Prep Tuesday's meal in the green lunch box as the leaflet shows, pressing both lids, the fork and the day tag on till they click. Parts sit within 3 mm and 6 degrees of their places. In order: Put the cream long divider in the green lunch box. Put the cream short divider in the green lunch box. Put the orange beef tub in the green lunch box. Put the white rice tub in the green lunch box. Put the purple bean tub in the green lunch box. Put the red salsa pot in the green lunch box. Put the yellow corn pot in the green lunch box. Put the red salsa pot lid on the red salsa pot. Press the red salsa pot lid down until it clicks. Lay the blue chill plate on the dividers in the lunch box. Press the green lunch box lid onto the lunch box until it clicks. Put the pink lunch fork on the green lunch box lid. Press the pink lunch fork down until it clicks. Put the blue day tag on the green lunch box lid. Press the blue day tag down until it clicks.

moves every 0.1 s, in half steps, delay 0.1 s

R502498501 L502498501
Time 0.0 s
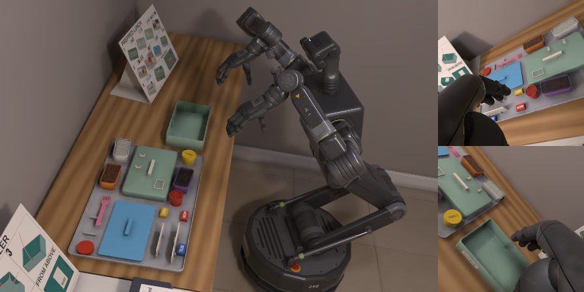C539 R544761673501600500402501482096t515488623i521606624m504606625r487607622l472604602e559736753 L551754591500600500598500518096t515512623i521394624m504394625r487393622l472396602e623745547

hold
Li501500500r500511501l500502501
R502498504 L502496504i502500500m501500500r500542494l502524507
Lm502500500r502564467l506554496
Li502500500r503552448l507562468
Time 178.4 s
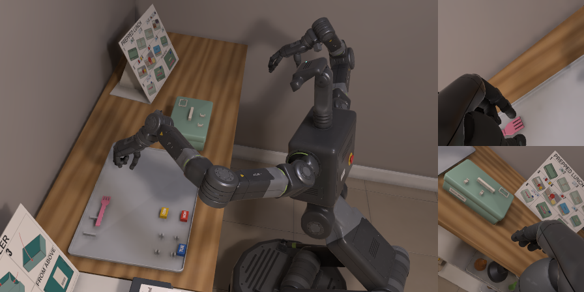C539 R596761702501600500401500511096t515488623i521606624m504606625r487607622l472604602e662763743 L453800583500600496600500493013t515473624i516434625m506456574r490460566l478461559e528757521

L449500400494500501500e510508483
L454508406494498501500
L459524417494498501500
L470544439
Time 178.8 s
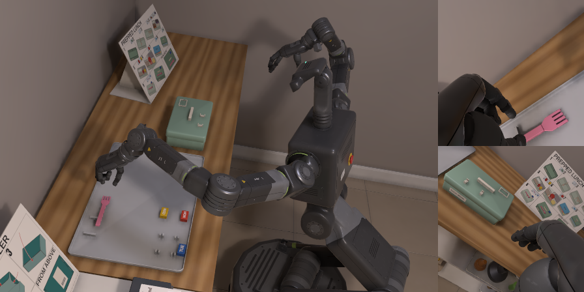C539 R596761702501600500401500511096t515488623i521606624m504606625r487607622l472604602e662763743 L442801562500600492600500494013t515473624i516434625m506456574r490460566l478461559e530760517

L485558470
L496564488
L501558498
L503540502e498506499
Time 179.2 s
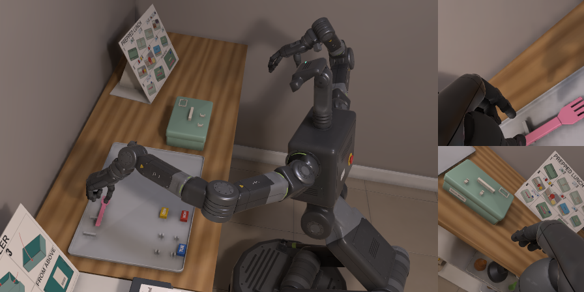C539 R596761702501600500401500511096t515488623i521606624m504606625r487607622l472604602e662763743 L438813553500600491600500494013t515472624i516434625m506456574r490460566l478461559e530765516

L503518502
hold
hold
hold
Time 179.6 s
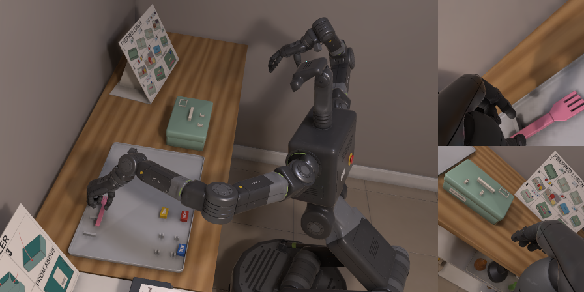C539 R596761702501600500401500511096t515488623i521606624m504606625r487607622l472604602e662762743 L438819554500600491600500494013t515472624i516434625m506456574r490460566l478461559e530766516

hold
hold
L503496502
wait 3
L506512502497498500500
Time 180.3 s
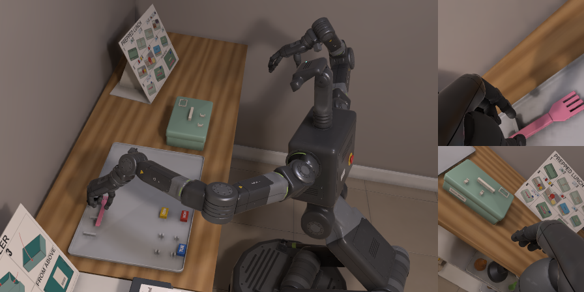C539 R596761702501600500401501511096t515488623i521606624m504606625r487607622l472604602e662762743 L438819554499600491600500494013t515472624i516434625m506456574r490460566l478461559e530766516

L509528501494496501500
L507536500
L503530500
L503516500
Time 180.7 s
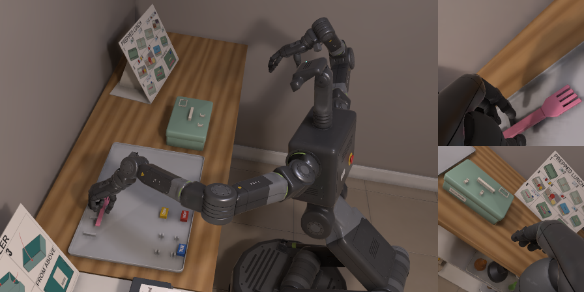C539 R596761702501600500401501511096t515488623i521606624m504606625r487607622l472604602e662762743 L439824554499599488600500496013t515472624i516434625m506456574r490460566l478461559e530767516

hold
L502498501
hold
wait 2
Lt500497500i499502500
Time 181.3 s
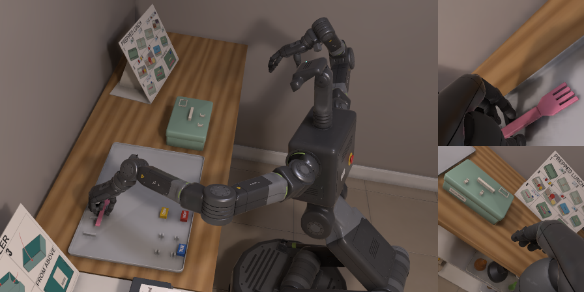C539 R596761702501600500401501511096t515488623i521606624m504606625r487607622l472604602e662762743 L439826554499599488600500496013t515472624i516434625m506456574r490460566l478461559e529768516

L503496500t500495500i500505500
Lt500495500
Lt500496500i501505500
Lt500496500i500505500
Lt500496500i500505500
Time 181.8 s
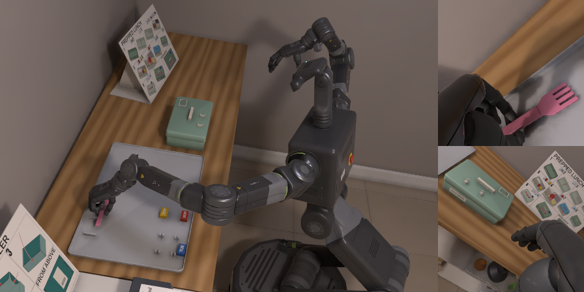C539 R596761702501600500401501511096t515488623i521606624m504606625r487607622l472604602e662762743 L439826554499599488600500496005t515467624i516438625m506456574r490460566l478461559e529768516

Lt500500499i500501500
Lt500496498i501505498m500500499r500500499
Lt501492497i502509496m500500497r500500497l501499498
Lt501489497i502511496
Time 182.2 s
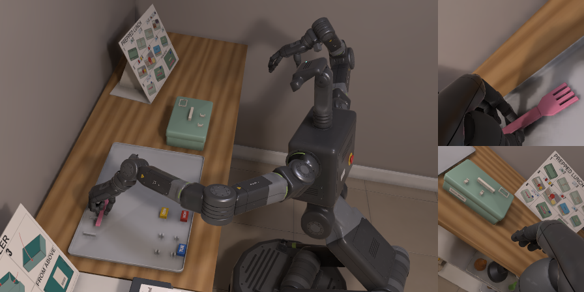C539 R596761702501600500401501511096t515488623i521606624m504606625r487607622l472604602e662762743 L439826554499599488600500496004t515467624i516440626m506456574r490460566l478461559e529768516

L503494500t501489497m500500497r500500497l501499497
L503472500i501509497m500500497r500500497
L500444500m500500497r500500497l500500498
L500414500m500500497r500500497l500500498
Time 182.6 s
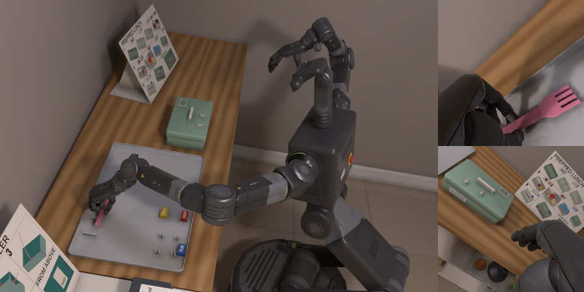C539 R596761702501600500401501511096t515488623i521606624m504606625r487607622l472604602e662763743 L439824554499599488600500496002t515466624i516442625m506456570r490460563l479460556e530767516

L505398503e501466508
L515398520m500500497r500499497l500499498e504464508
L529412542500500503500e504464508
L546448567502502504500
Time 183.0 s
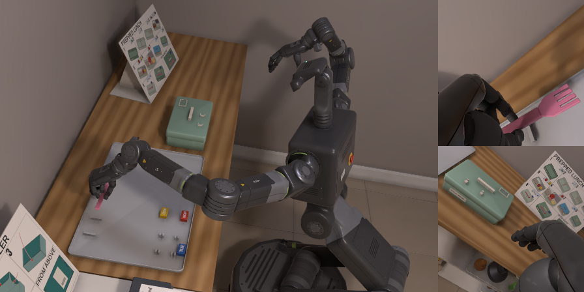C539 R596761702501600500401500511096t515488623i521606624m504606625r487607622l472604602e662762743 L440805556499599488600501496002t515466624i516442625m506456567r490460560l479460554e531761516

L556476584502502504500m500500497r500499498l500499498
L562496593502502504500
L561496594503502507500
L564498597504502505500m500499499r499499499e491480523
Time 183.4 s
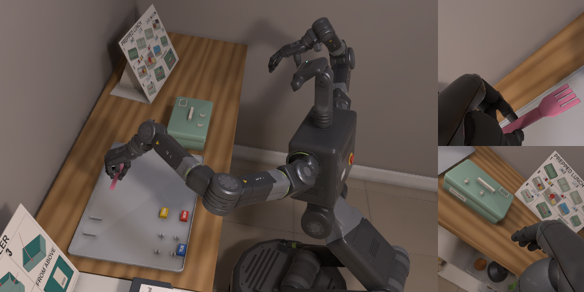C539 R596761702501600500401501511096t515488623i521606624m504606625r487607622l472604602e662762743 L450799572496599490600504495002t515466624i516442625m507456564r490459557l478458552e531758517

L563496594504502505500e490474527
L562496593504502505500
L562496593504502505500
L563498594504502505500
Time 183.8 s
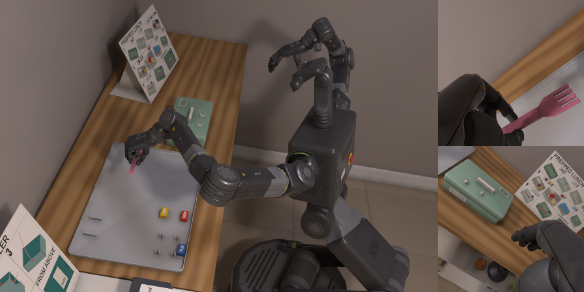C539 R596761702501600500401501511096t515488623i521606624m504606625r487607622l472604602e662762743 L462798592491599492599509494003t515466624i516442625m507455563r490458556l478458551e528754523

L563498594502502504500e480472559
L563498594502502504500e483466566
L562498593504502505500
L563498594504502505500
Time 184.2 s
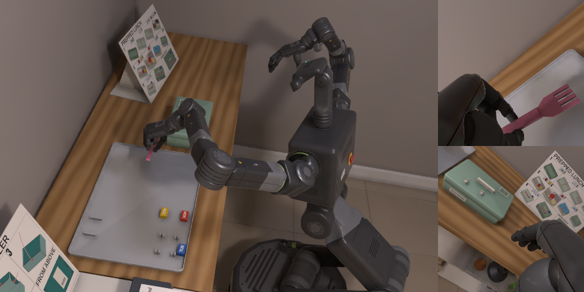C539 R596761703501600500401501511096t515488623i521606624m504606625r487607622l472604602e662762743 L475798611487599494599512493003t515466624i516442625m507455563r490458556l478458551e524749535

L563498594504502505500e487474584
L563498594504502505500
L563500591504502505500
L563500594504504505500
